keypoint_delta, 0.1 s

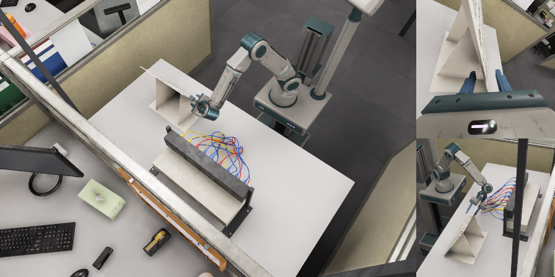R -117 1262 926, -38 57 73, 55 -50 67, 45. Base. Camera 1431, -3 88 48, 100 4 0

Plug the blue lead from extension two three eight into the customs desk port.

R515495488 B500500500
